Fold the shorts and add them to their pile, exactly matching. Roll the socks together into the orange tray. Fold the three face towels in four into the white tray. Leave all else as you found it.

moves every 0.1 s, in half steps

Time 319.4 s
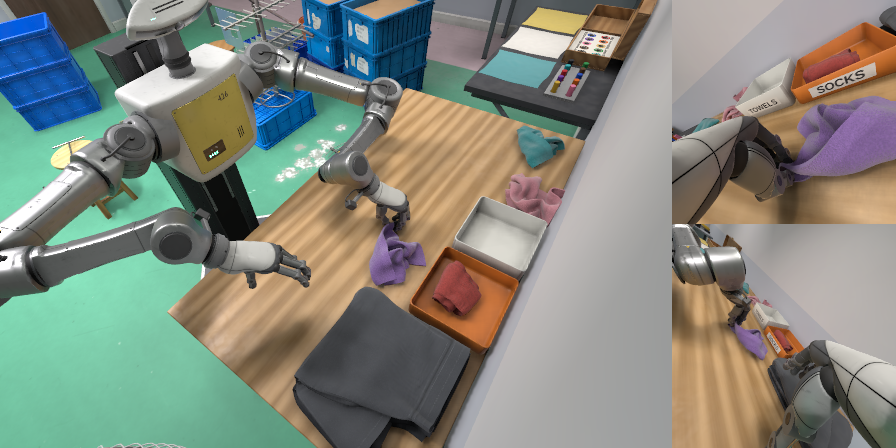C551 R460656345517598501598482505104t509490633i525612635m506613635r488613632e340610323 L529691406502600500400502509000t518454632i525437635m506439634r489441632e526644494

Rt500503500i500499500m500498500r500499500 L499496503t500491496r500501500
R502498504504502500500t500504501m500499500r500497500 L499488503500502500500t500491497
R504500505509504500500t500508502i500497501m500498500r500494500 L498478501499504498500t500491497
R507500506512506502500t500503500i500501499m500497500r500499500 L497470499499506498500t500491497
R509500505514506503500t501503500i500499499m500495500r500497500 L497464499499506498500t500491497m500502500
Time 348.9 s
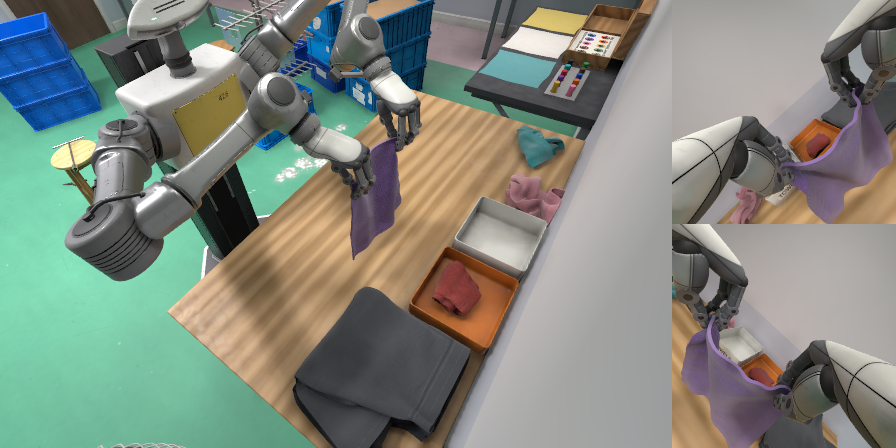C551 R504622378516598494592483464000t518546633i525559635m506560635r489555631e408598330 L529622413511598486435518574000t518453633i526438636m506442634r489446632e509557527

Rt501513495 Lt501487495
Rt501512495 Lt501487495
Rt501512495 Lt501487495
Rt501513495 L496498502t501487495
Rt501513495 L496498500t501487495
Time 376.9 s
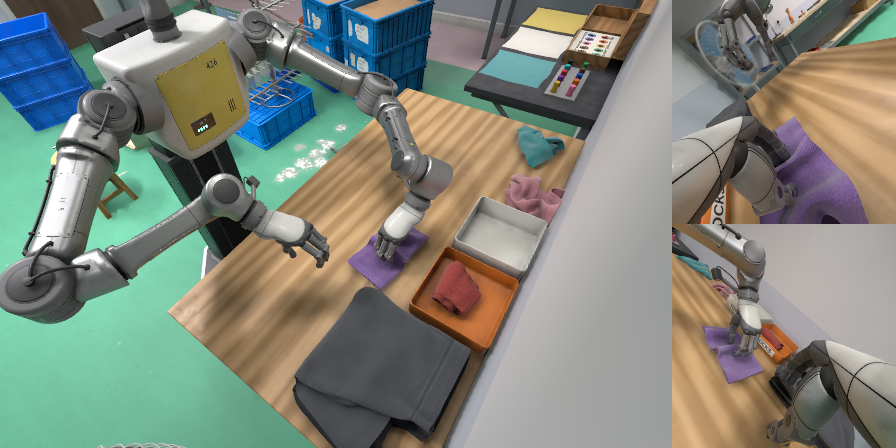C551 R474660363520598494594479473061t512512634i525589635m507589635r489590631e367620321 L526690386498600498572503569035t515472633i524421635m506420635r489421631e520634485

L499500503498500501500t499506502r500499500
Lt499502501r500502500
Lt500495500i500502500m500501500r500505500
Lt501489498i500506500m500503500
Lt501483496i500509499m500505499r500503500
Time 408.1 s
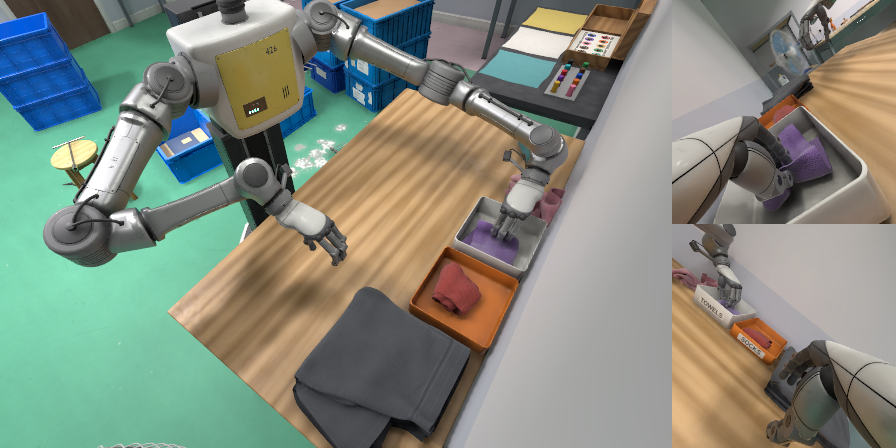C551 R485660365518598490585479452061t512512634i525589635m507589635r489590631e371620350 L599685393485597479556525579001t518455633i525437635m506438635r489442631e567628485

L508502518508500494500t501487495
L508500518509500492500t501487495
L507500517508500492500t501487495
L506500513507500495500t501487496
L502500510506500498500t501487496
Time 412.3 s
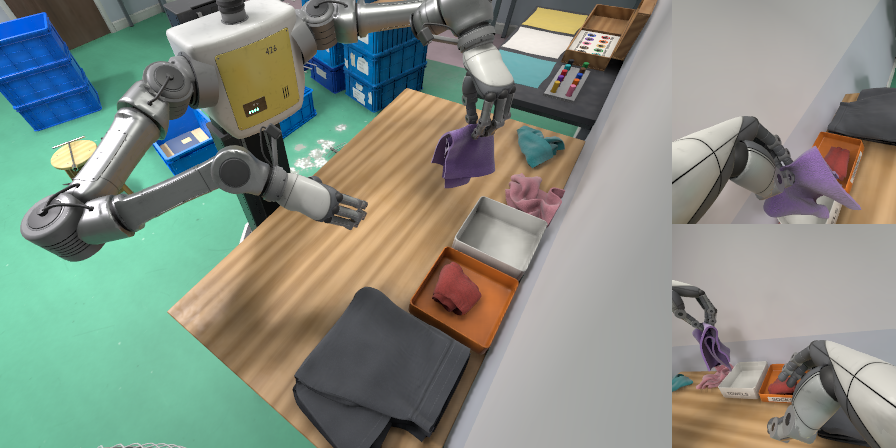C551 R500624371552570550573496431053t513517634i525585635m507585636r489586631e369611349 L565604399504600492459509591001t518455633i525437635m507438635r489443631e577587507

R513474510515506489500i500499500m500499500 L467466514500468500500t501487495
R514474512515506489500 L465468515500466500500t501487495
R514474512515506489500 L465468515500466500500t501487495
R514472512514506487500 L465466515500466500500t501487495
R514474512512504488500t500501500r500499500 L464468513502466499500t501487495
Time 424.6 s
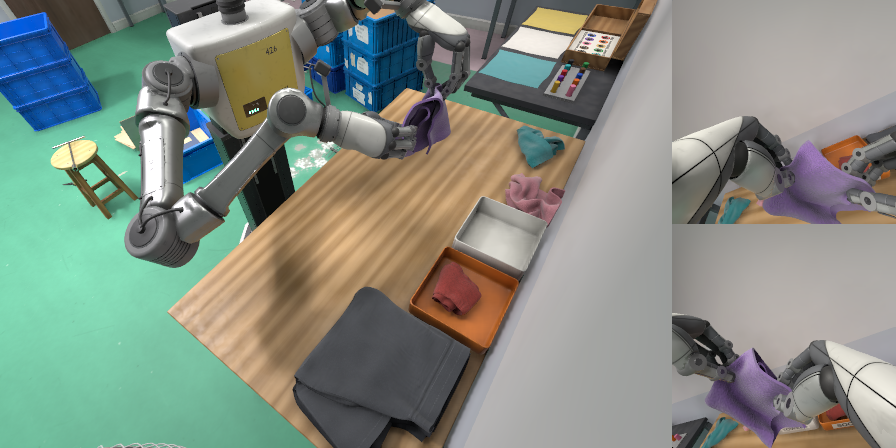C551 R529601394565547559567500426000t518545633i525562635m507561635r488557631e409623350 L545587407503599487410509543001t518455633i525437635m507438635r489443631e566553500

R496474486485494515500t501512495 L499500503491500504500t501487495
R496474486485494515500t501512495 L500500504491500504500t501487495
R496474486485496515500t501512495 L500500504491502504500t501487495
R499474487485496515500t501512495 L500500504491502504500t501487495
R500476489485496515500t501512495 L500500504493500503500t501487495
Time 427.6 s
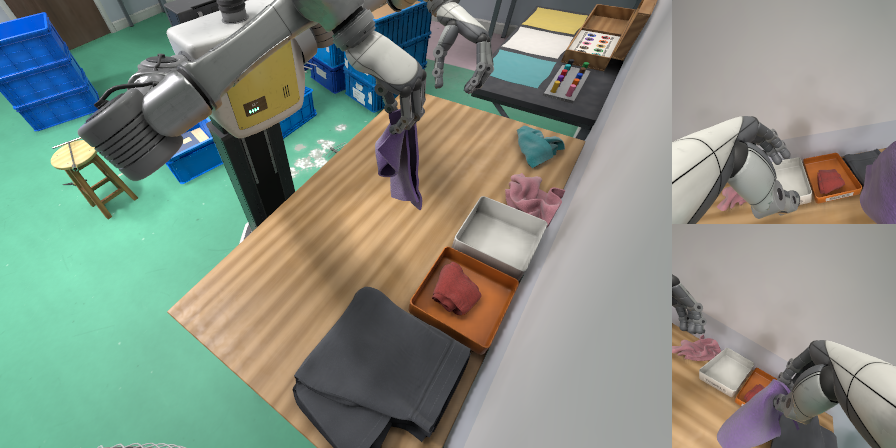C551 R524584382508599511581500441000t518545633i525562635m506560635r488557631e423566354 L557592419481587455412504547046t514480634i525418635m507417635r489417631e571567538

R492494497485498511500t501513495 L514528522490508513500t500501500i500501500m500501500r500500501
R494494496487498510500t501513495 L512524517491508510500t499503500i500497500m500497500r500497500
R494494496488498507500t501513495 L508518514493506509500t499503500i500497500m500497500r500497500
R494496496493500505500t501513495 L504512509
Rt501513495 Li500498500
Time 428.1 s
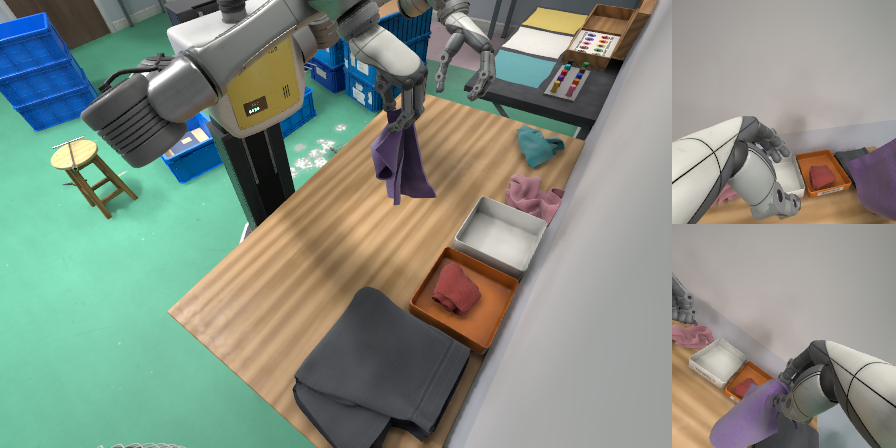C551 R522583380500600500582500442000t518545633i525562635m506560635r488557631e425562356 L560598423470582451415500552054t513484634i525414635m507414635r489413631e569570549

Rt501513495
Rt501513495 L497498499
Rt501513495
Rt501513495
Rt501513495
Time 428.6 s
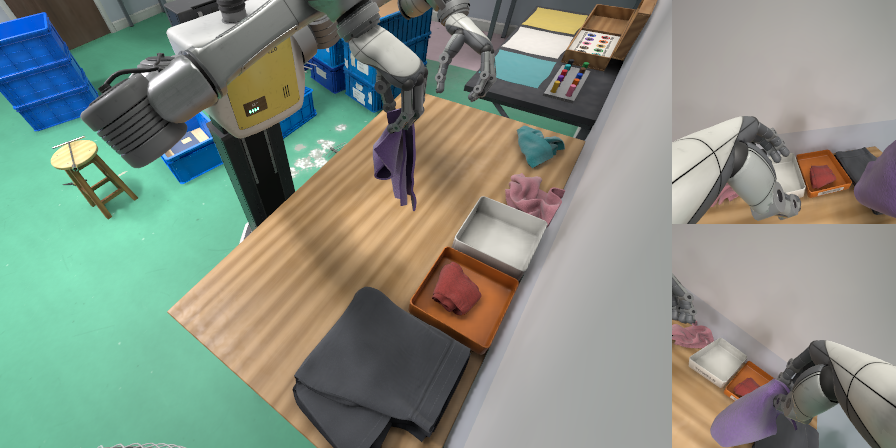C551 R522583380500600500581500442000t518545633i525562635m506560635r488557631e426562356 L560598423471582451414500552055t513485634i525413635m507413635r489413631e569570549

Rt501513495 L496498500
Rt501513495 L495498498
Rt501513495
Rt501513495
Rt501513495
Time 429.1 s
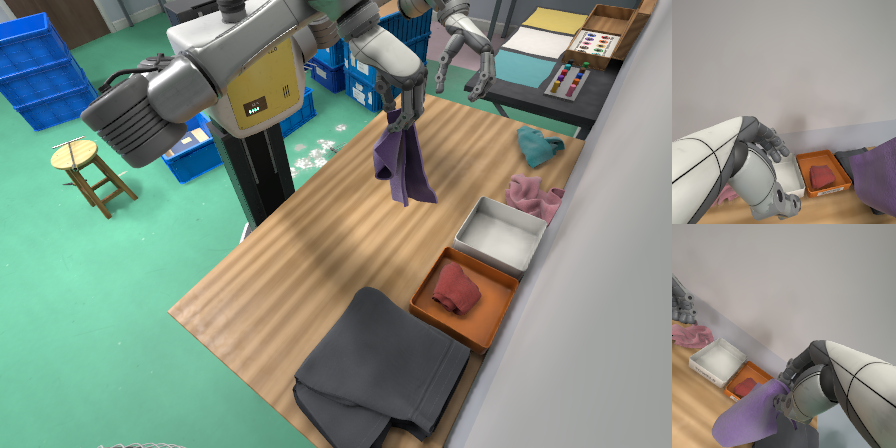C551 R522583380500600500582500442000t518545633i525562635m506560635r488557631e426562356 L560598423471582451414500552055t513485634i525413635m507413635r489413631e569570549

Rt501513495
Rt501513495
Rt501513495
Rt501513495
Rt501513495
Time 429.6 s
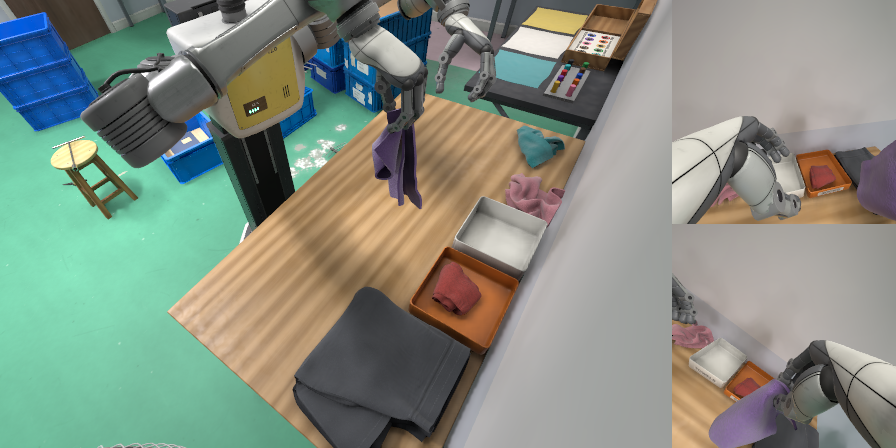C551 R522583380500600500581500442000t518545633i525562635m506560635r488557631e426562356 L560598423471582451414500552055t513485634i525413635m507413635r489413631e569570549

Rt501513495
Rt501513495
Rt501513495
Rt501513495
Rt501513495
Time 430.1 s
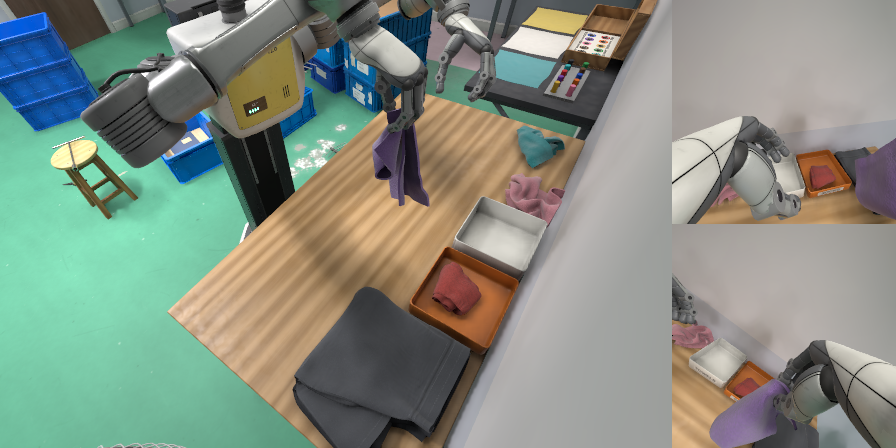C551 R522583380500600500581500442000t518545633i525562635m506560635r488557631e426562356 L560598423471582451414500552055t513485634i525413635m507413635r489413631e569570549

Rt501513495
Rt501513495
Rt501513495
Rt501513495
Rt501513495
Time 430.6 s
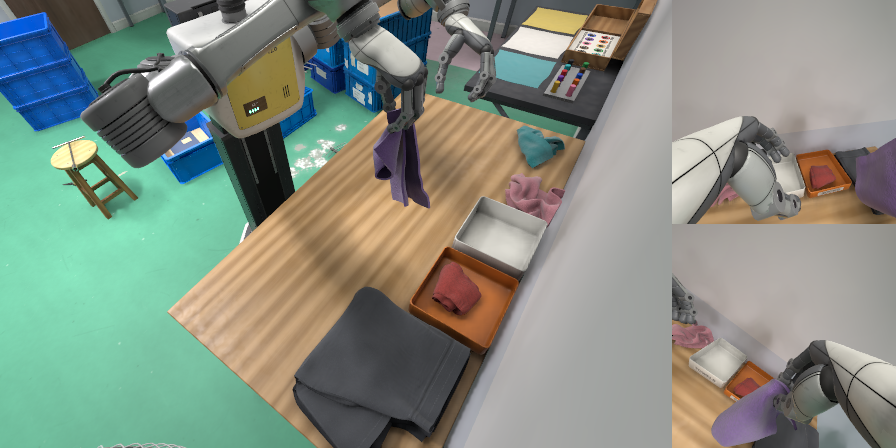C551 R522583380500600500581500442000t518545633i525562635m506560635r488557631e426562356 L560598423471582451414500552055t513485634i525413635m507413635r489413631e569570549

Rt501513495
Rt501513495
Rt501513495
Rt501513495
Rt501513495
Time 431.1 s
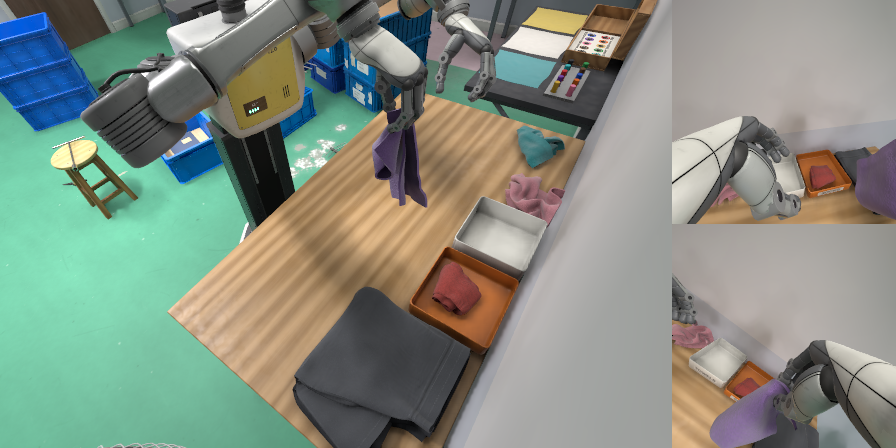C551 R522583380500600500581500442000t518545633i525562635m506560635r488557631e426562356 L560598423471582451414500552055t513485634i525413635m507413635r489413631e569570549

Rt501513495
Rt501513495
Rt501513495
Rt501513495
Rt501513495
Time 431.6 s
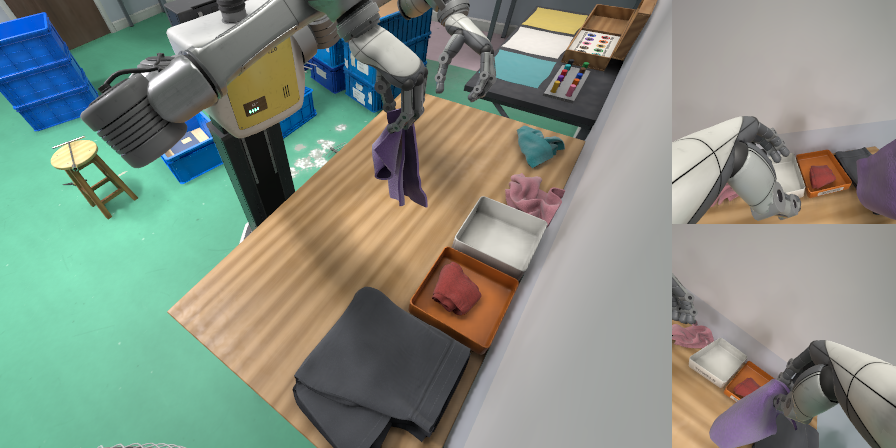C551 R522583380500600500581500442000t518545633i525562635m506560635r488557631e426562356 L560598423471582451414500552055t513485634i525413635m507413635r489413631e569570549

Rt501513495
Rt501513495
Rt501513495
Rt501513495
Rt501513495
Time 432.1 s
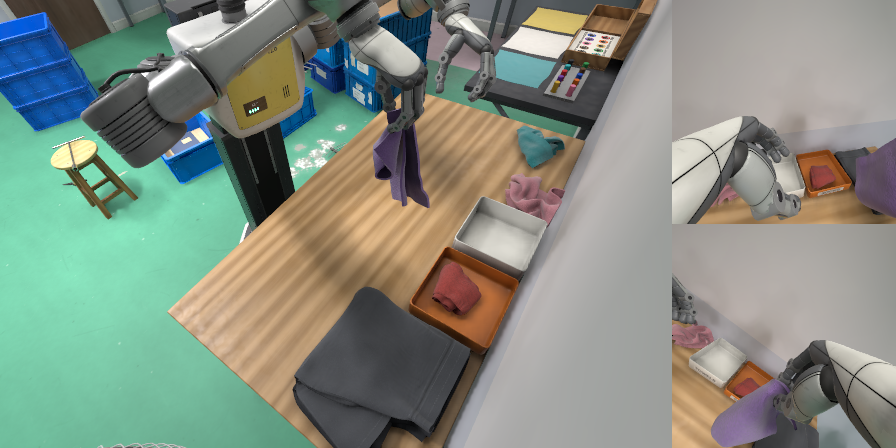C551 R522583380500600500581500442000t518545633i525562635m506560635r488557631e426562356 L560598423471582451414500552055t513485634i525413635m507413635r489413631e569570549

Rt501513495
Rt501513495
Rt501513495
Rt501513495
Rt501513495
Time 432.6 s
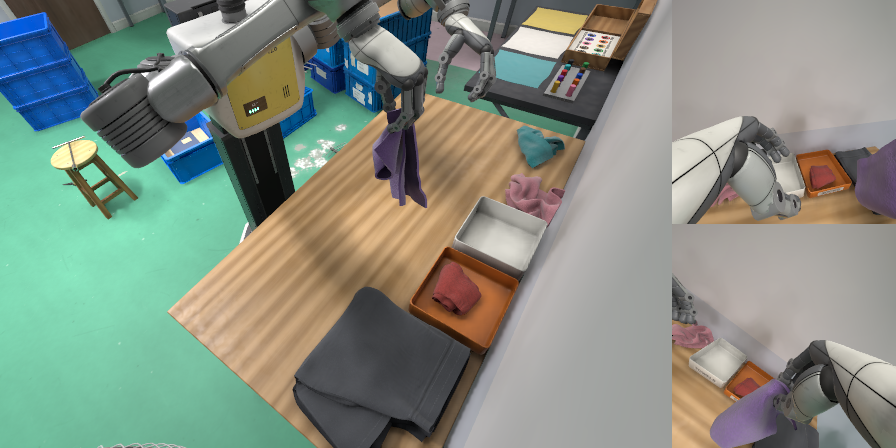C551 R522583380500600500581500442000t518545633i525562635m506560635r488557631e426562356 L560598423471582451414500552055t513485634i525413635m507413635r489413631e569570549

Rt501513495
Rt501513495
Rt501513495
Rt501513495
Rt501513495
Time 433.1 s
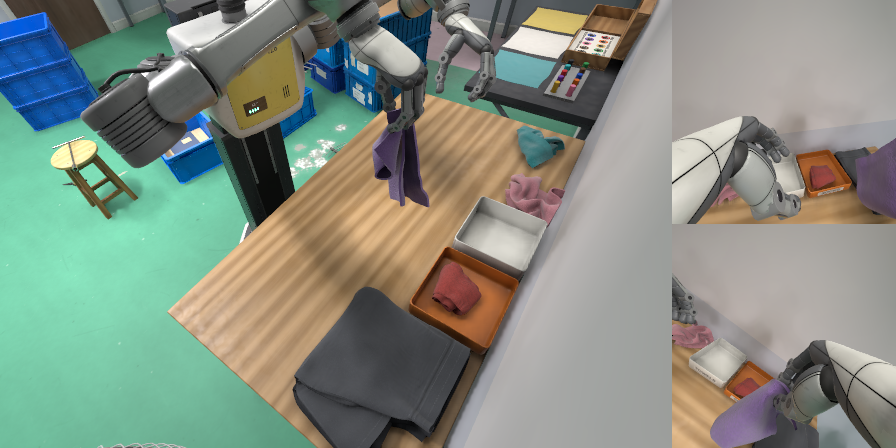C551 R522583380500600500581500442000t518545633i525562635m506560635r488557631e426562356 L560598423471582451414500552055t513485634i525413635m507413635r489413631e569570549

Rt501513495
Rt501513495
Rt501513495
Rt501513495
Rt501513495
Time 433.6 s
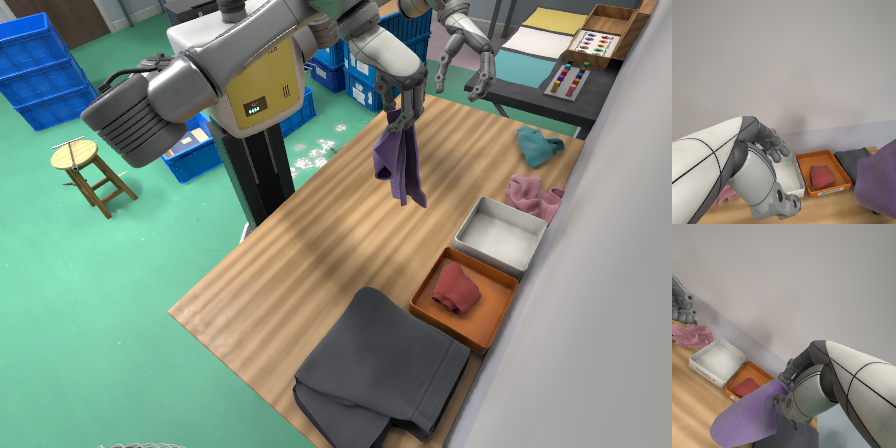C551 R522583380500600500581500442000t518545633i525562635m506560635r488557631e426562356 L560598423471582451414500552055t513485634i525413635m507413635r489413631e569570549

Rt501513495
Rt501513495
Rt501513495
Rt501513495
Rt501513495
Rt501513495
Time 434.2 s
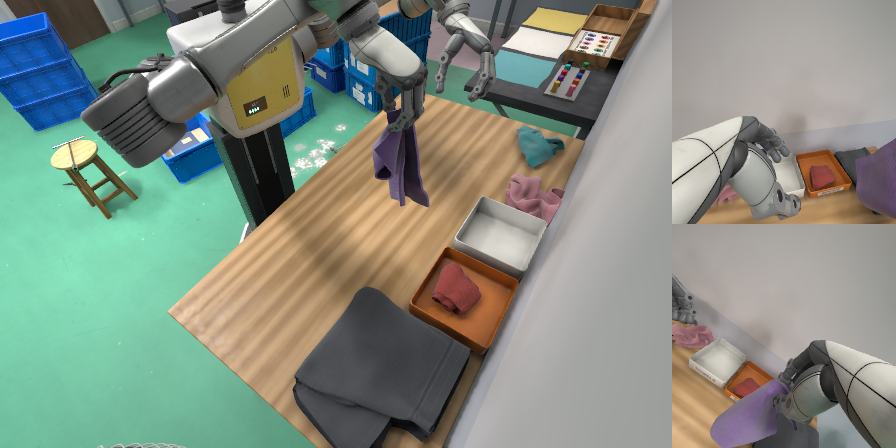C551 R522583380500600500581500442000t518545633i525562635m506560635r488557631e426562356 L560598423471582451414500552055t513485634i525413635m507413635r489413631e569570549

R496498500500494500500t501513495 L494500496498504501500
R496500500500490500500t501513495 L492504492496508502500
R493500499499486498500t501513495 L491506489497510503500
R492498497499482498500t501513495 L492506486497512503500
R491498495500480500500t501513495 L490508482495512504500
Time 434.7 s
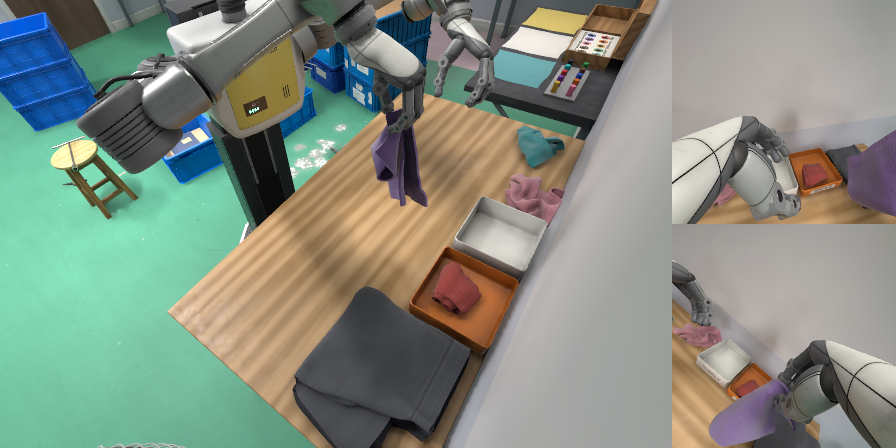C551 R522584380500600500587500450000t518545633i525562635m506560635r488557631e424564355 L558599421465581452418499557055t513485634i525413635m507413635r489413631e569571548

R492498497500478500500t501513495 L489510481494514502500e505506491
R490500498500476500500t501513495e486510493 L488512481494516502500
R489498496500476500500t501512495e483510492 L487512480493518505500
R489498496500474500500t501512495e483510492 L486512478493518505500
R489500496502472499500t501512495e488516492 L488514477493518505500
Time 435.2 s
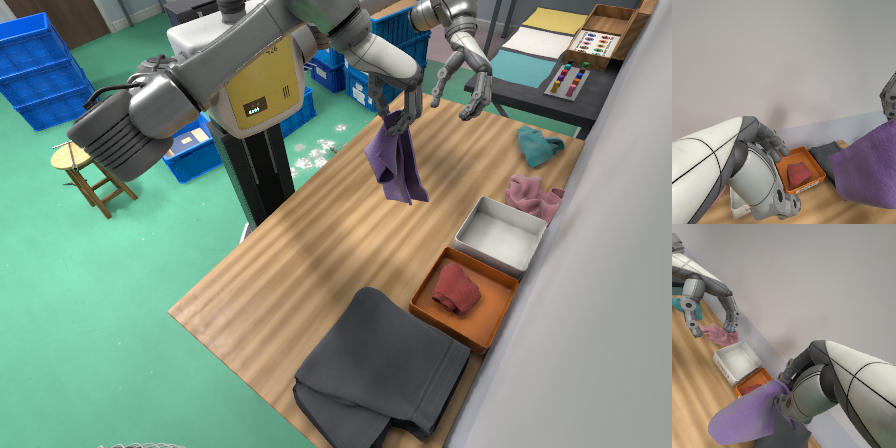C551 R520584379500600499596500472000t518546633i525562635m506559635r488557631e420566353 L555603415455576454429500570055t513485634i525413635m507413635r489413631e571573545

R491500495502470499500t501512495 L487514475493518505500
R491498493500470500500t501512495 L486516473492520506500
R489498494500470500500t501512495 L486516473492520506500
R488500497500470500500t501512495 L487516475494520507500
R489498496502468499500t501512495 L486516473494520507500
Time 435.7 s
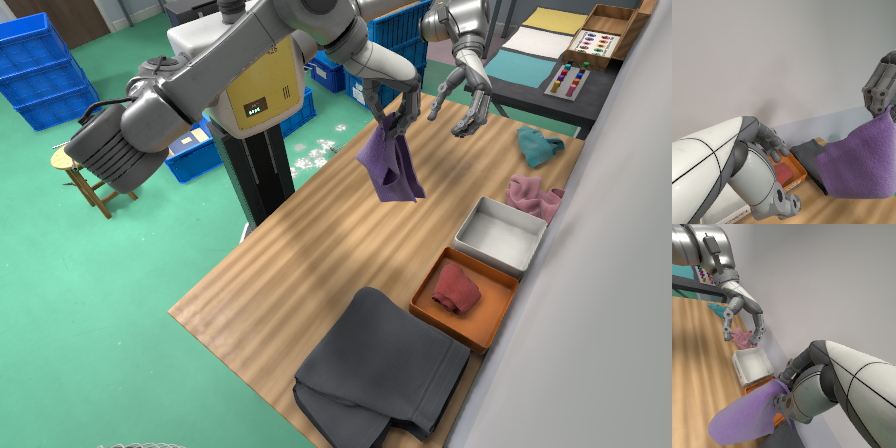C551 R519584377500600500600500497000t518546633i525562635m506559634r488557631e417570351 L553607409444571458441501581055t513485634i525413635m507413635r489413631e573577540

R489498496500468500500t501512495 L484516472493522505500
R489500496500468500500t501512496 L484516474492522506500
R489500496500468500500t501512496 L484516474492520506500
R491498495502470499500t501512495 L486516473493520505500
R489500496500470500500t501512495i498491497 L486514473493520505500
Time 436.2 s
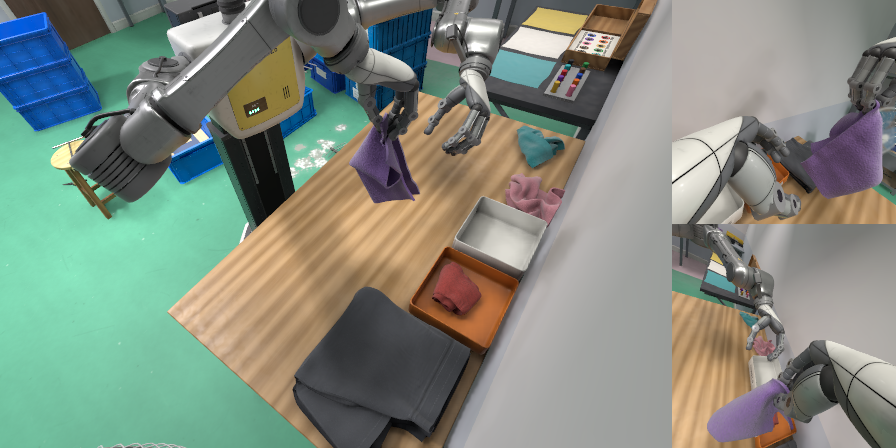C551 R517584376500600500596500528000t518546633i526563635m506559634r488557631e416574350 L549612401432565467459504591055t513485634i525413635m507413635r489413631e576583531

R489500496500472500500t501512495r500499500 L485514476493520505500
R489500496500472500500t501512495 L486514478493518505500
R492498497500474500500t501512495 L488512477495518504500
R492498497500476500500t501512495 L488512477495516504500
R492500497501478502500t501512495i498490497 L487512480495516504500
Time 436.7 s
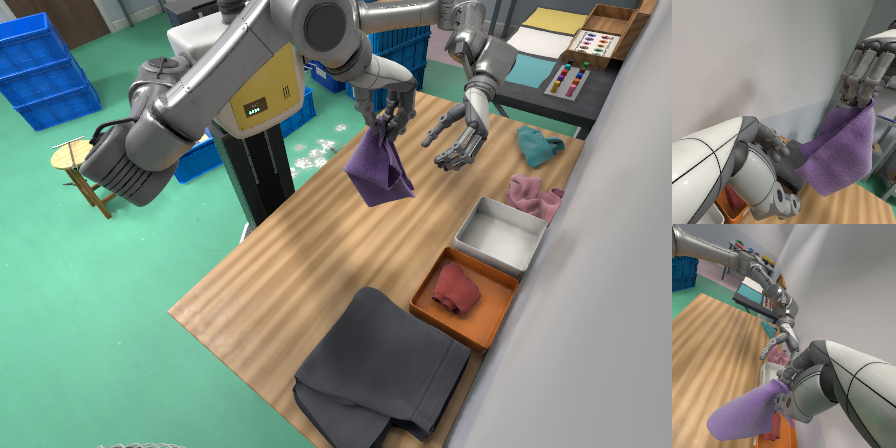C551 R515585375500600500587500550000t518547633i525563635m506559634r488556631e418576350 L546616395424560475474507596055t513485634i525413635m507413635r489413631e578592522

R492498497501478502500t501512496 L488510483495514504500
R493498499500480500500t501512496 L489508485494512502500
R493498499500484500500t501512496m500496499 L490506487494510502500
R493500499500486500500t501512495 L492506491496508502500
R494498501500490500500t501512495i499489496r500499500 L494504492499508503500
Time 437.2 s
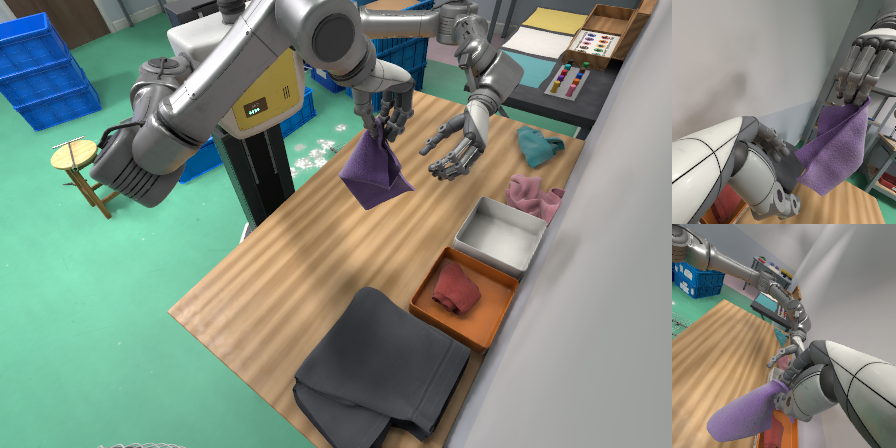C551 R514585374500600500579500562000t518547633i525563636m506559635r488556631e421577350 L544618392421557480483510598055t513485634i525413635m507413635r489413631e578600515

R496498502500494500500t501513495
Rt501513495
Rt501513495
Rt501513495
Rt501513495 L496498500
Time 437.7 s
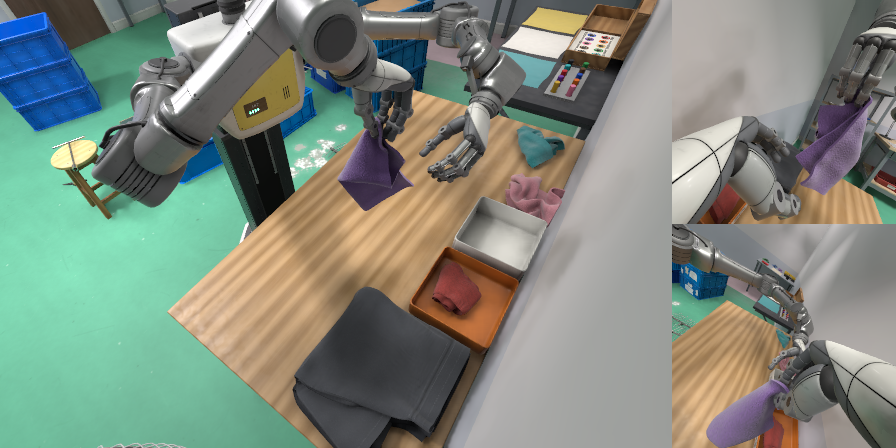C551 R514585374500600500577500564000t518547633i526562635m506559635r488555631e421578351 L544618391420557482485510598055t513485634i525413635m507413635r489413631e577601513

R496498500t501513495
R495498498t501513495
Rt501513495
R496498500t501513495
Rt501513495
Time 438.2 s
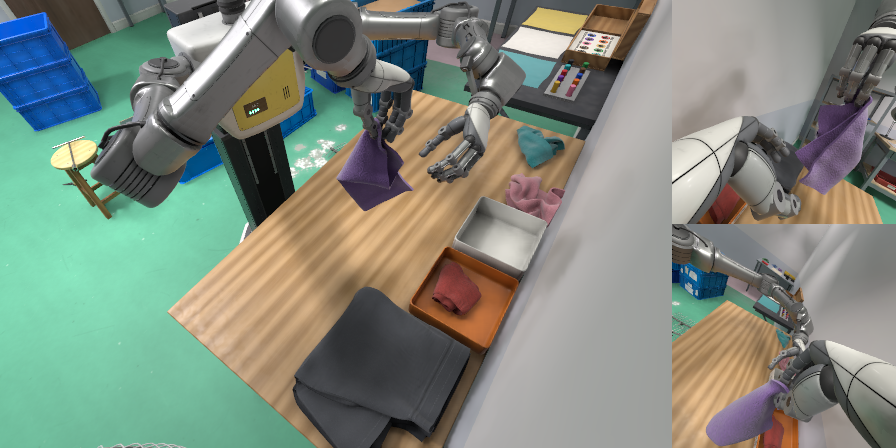C551 R514585373500600500577500564000t518547633i526562635m506559635r488555631e421578351 L544618391420557482485510598055t513485634i525413635m507413635r489413631e577601513

Rt501513495
Rt501513495
Rt501513495
Rt501513495
Rt501513495
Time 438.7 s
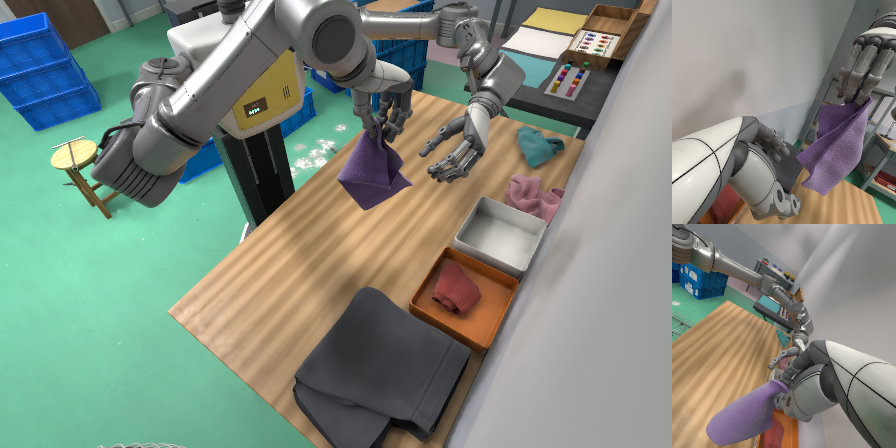C551 R514585373500600500577500564000t518547633i526562635m506559635r488555631e421578351 L544618391420557482485510598055t513485634i525413635m507413635r489413631e577601513

Rt501513495
Rt501513495
Rt501513495
Rt501513495
Rt501513495
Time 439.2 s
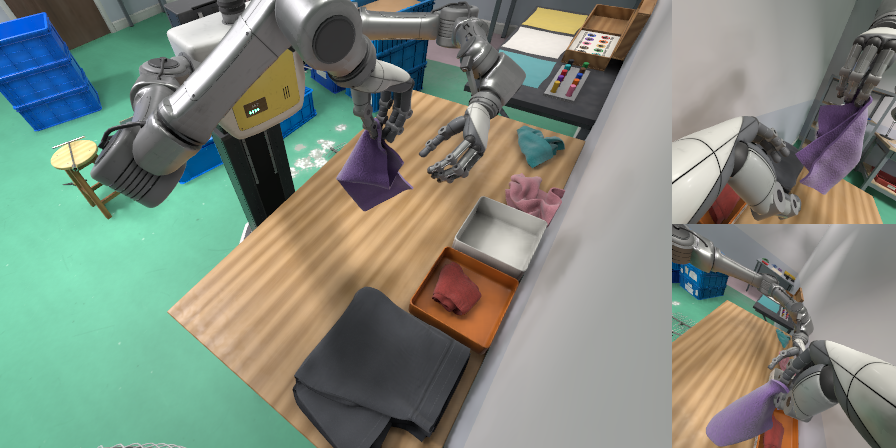C551 R514585373500600500577500564000t518547633i526562635m506559635r488555631e421578351 L544618391420557482485510598055t513485634i525413635m507413635r489413631e577601513

Rt501513495
Rt501513495
Rt501513495
Rt501513495
Rt501513495
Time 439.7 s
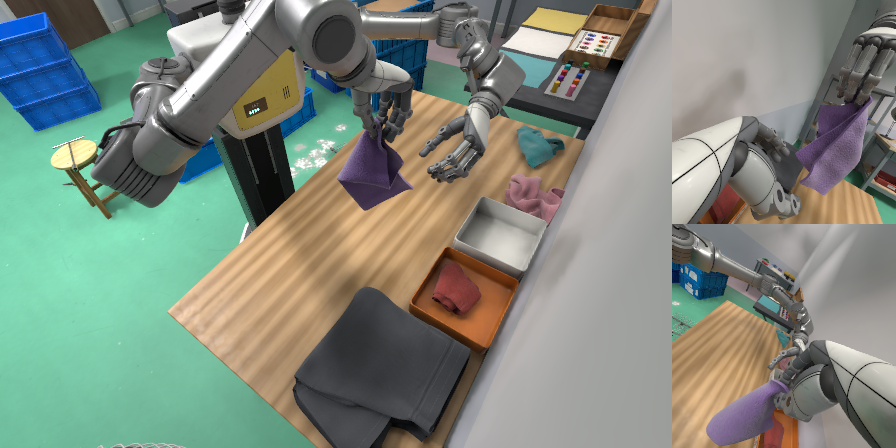C551 R514585373500600500577500564000t518547633i526562635m506559635r488555631e421578351 L544618391420557482485510598055t513485634i525413635m507413635r489413631e577601513

Rt501513495
Rt501513495
Rt501513495
Rt501513495
Rt501513495
Rt501513495
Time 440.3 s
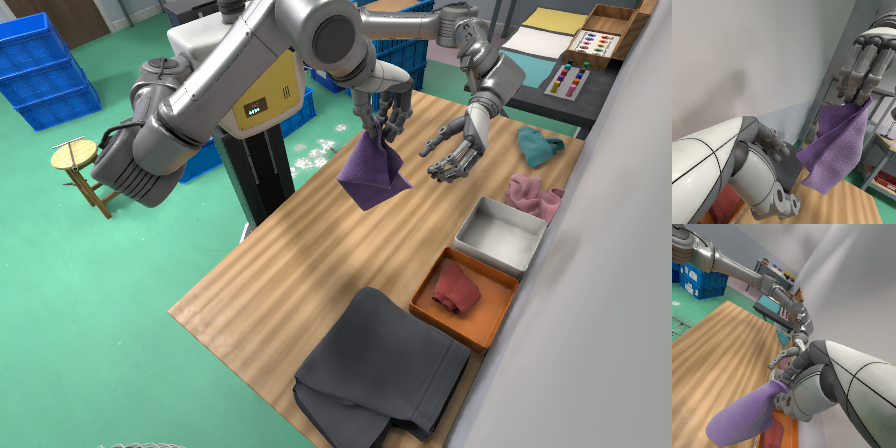C551 R514585373500600500577500564000t518547633i526562635m506559635r488555631e421578351 L544618391420557482485510598055t513485634i525413635m507413635r489413631e577601513

Rt501513495
Rt501513495
Rt501513495
Rt501513495
Rt501513495
Rt501513495 L497498499t500498500i500502500m500502500r500502500
Rt501513495 L496496491502504499500t500495500m500501500
Rt501513495 L492494482504508498500t501490499i499505500m500502500r500504500e497500462
Rt501513495 L487492471504512500500t500498500i500502500m500503500e494500446
R496500500t501513495 L487492464506514499500t500498500i500502500m500502500r500504500
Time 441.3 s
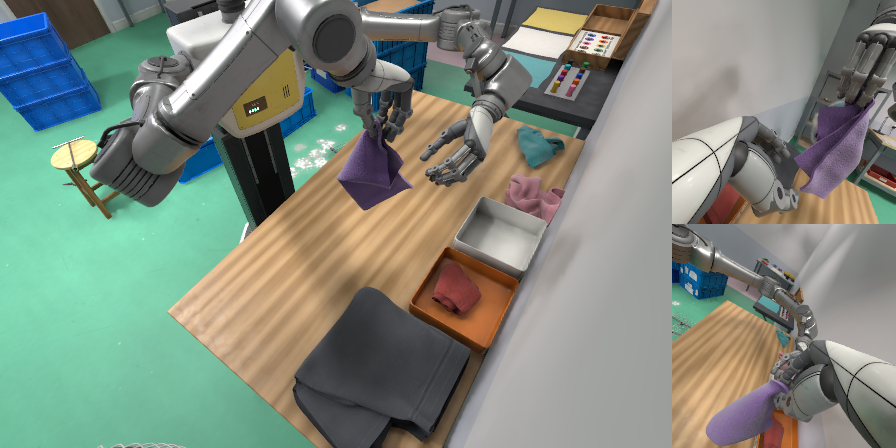C551 R514585373500600500577500564000t518547633i526562635m506559635r488555631e421577350 L543617387419557488491508599045t514478634i525417635m507417635r489417631e577601507

Rt501513495 L486492462508514499500t500494499i500505500m500503500
Rt501513495 L485490461508514499500t500498500i500503500m500503500r500503500
Rt501513495 L486490462506514499500i500501500m500501500r500503500
Rt501513495 L485492465506512499500t500497500i500502500m500502500r500504500
Rt501513495 L486492473504510500500t500500501i500502500r500501500
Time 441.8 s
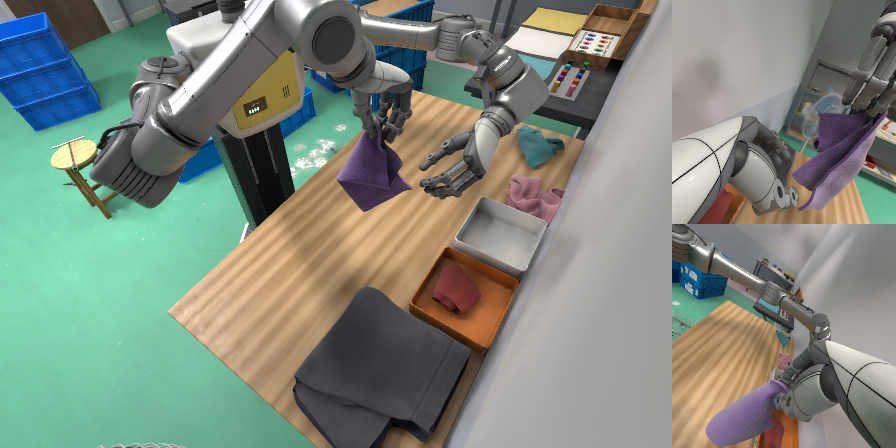C551 R514585373500600500577500564000t518547633i526562635m506559635r488555631e421577350 L540616377418558502504501600037t514474634i525421635m507420635r489422631e573600490

Rt501513495 L487496480503506501500t500498500i500504500m500505500r500502500
Rt501513495 L487500486i500501500m500501500
Rt501513495 L484506494t501493499i500503500m500502500r500502500
Rt501513495 L478510501t500499500i500501500m500502500
Rt501513495 L473514503t500499500i500501500m500501500r500501500
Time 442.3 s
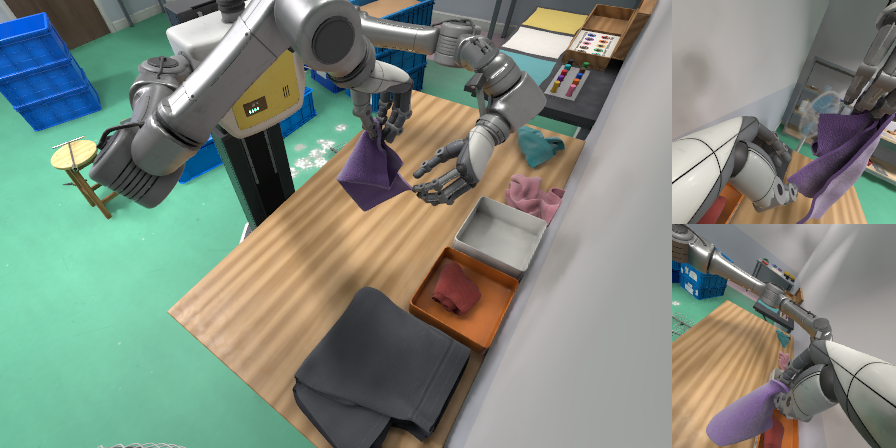C551 R514585373500600500577500564000t518547633i526562635m506559635r488555631e421577350 L536617375418557504505500600031t515471634i525425635m507424635r489424631e572601485

Rt501513495 L472516506t500495499i500504499m500502499
Rt501513495 L475518507t500501500i500501500m500502500r500501500
Rt501513495 L477514508t500499500m500501500
Rt501513495 L481510506t499503501i500499501m500501501e500502500
Rt501513495 Lm500501500
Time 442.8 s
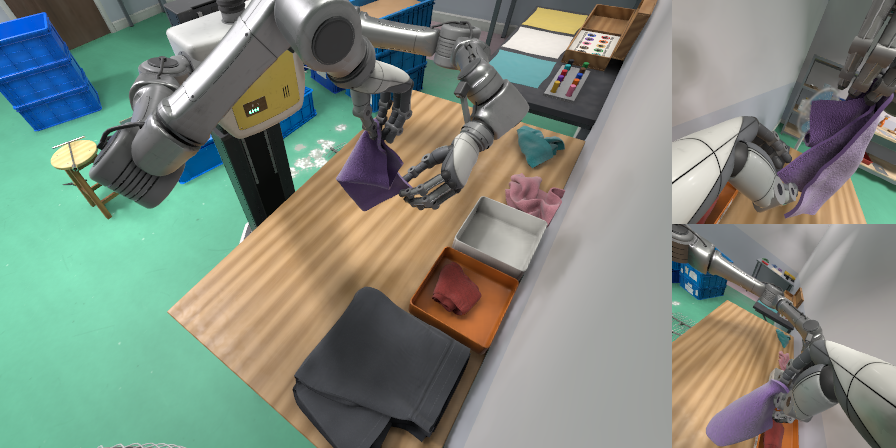C551 R514585373500600500577500564000t518547633i526562635m506559635r488555631e421577350 L530621376418557504505500600029t515471634i525426636m506425635r489425631e572603487

Rt501513495
Rt501513495 Lt500499500i500502500
Rt501513495 Lt500497500i500503500m500503500r500503500
Rt501513495 Lt501494499i500504499m500501500
Rt501513495 Lt500499500i500502500r500501500
Rt501513495 Lt500498499i500502499m500501500r500503500
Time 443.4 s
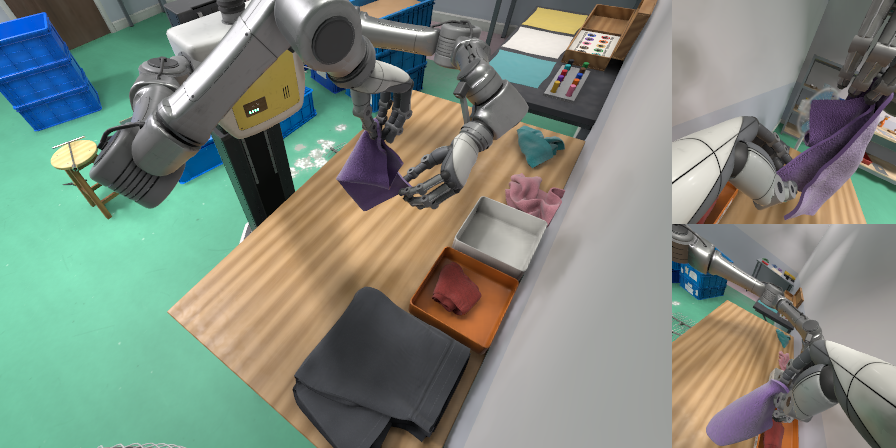C551 R514585373500600500577500564000t518547633i526562635m506559635r488555631e421578350 L530621376418557504505500600023t516468634i525429635m506428635r489428631e572603487

Rt501513495 Lt500494498i500504499r500504500
Rt501513495 Lt500499500i500502500r500501500
Rt501513495 Lt500500501i500501501m500504500r500502500
Rt501513495 Lt500499500i500501500m500501500
Rt501513495 Lt501490497i499505498m500504499
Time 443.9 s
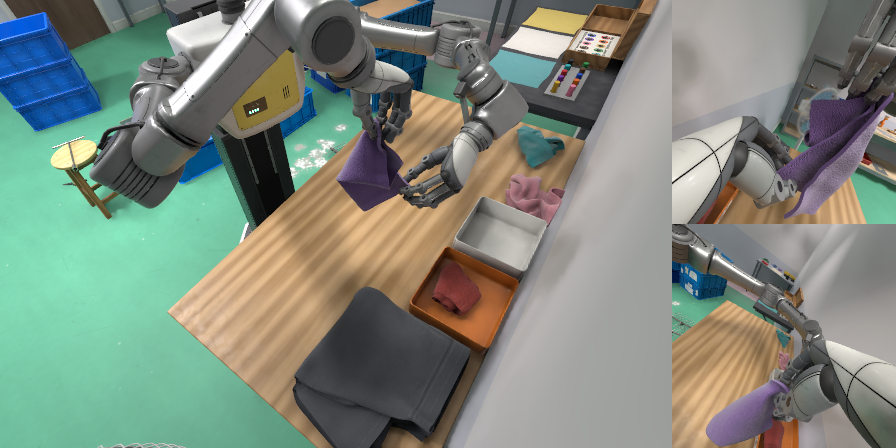C551 R514585373500600500577500564000t518547633i526562635m506559635r488555631e421578350 L530621376418557504505500600019t516466634i525432636m506430635r489431631e572603487

Rt501513495 Lt500501500i500501500m500499500
Rt501513495 Lt500499500i500501500m500501500r500503500
Rt501513495 Lt499505502i501498501r500502500
Rt501513495 Lt500500501i500501500m500504500r500502500
Rt501513495 Lt500497500i500502500m500501500r500503500
Rt501513495 Lt500499500i500501500r500501500
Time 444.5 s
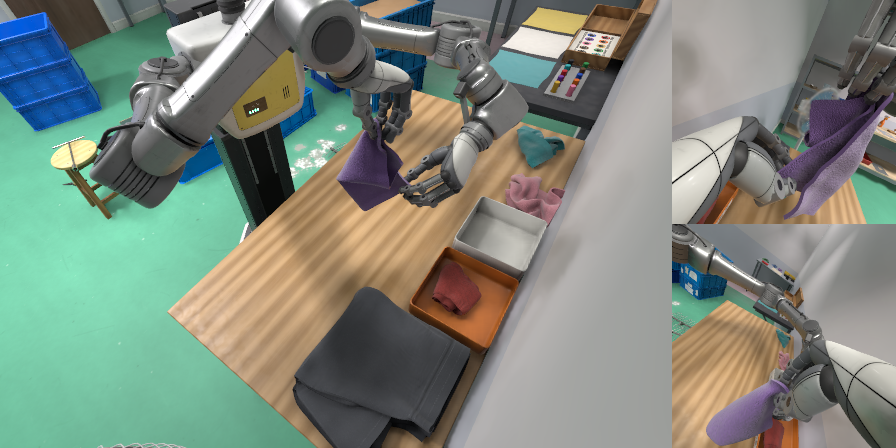C551 R514585373500600500577500564000t518547633i526562635m506559635r488555631e421578350 L530621376418557504505500600013t516463634i525435635m506434635r489435631e572603487

Rt501513495 Li500499500m500499500
Rt501513495 Lt500496499i500501500m500502500r500503500
Rt501513495 Lt500500501i500501500m500501500r500502500
Rt501513495 Lt500497500i500504500m500504500r500505500
Rt501513495 Lt500498500m500504500r500505500
Rt501513495 Lt501496500i500504500m500504500r500505500
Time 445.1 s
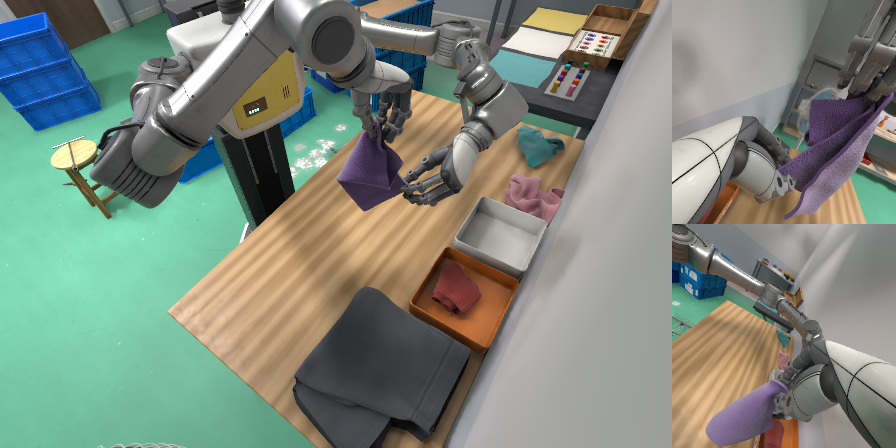C551 R514585373500600500577500564000t518547633i526562635m506559635r488555631e421578350 L530621376418557504505500600007t517460634i525438635m506436635r489440631e572603487

Rt501513495 Li500504500m500504500r499505500
Rt501513495 Lt500497500i500504500m500504500r499505500
Rt501513495 Lt501496500i500505500m500505500r500505500
Rt501513495 Lt501495500i500506500m500505500
Rt501513495 Lt501493500i500507500m500505500
